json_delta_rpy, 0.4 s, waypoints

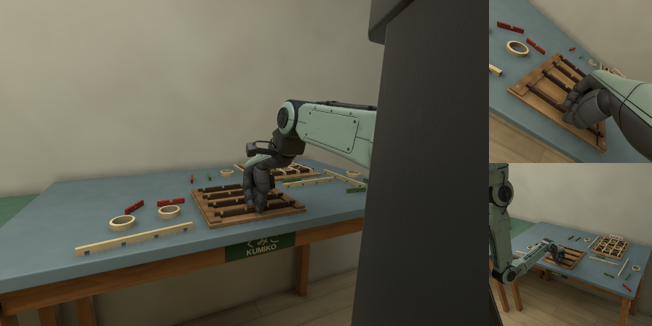R 431 229 33, 4 4 -100, 83 56 5, 9, tips 20 42 149, 30 71 150, 8 70 150, -13 50 71. Base. Camera -163 153 278, 96 18 -22, 18 -98 0

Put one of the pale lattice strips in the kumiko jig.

{"arm": {"position": {"x": -0.1, "y": 0.0, "z": 1.0}, "rotation": {"roll": -0.1, "pitch": 0.0, "yaw": 0.0}, "grip": 0.16, "thumb": {"thumb_x": 0.0, "thumb_y": -5.0, "thumb_z": -1.0}, "index": {"index_x": 0.0, "index_y": 3.5, "index_z": 1.0}, "middle": {"middle_x": 0.0, "middle_y": 4.3, "middle_z": 0.1}, "ring": {"ring_x": 0.1, "ring_y": -2.3, "ring_z": 8.0}}}
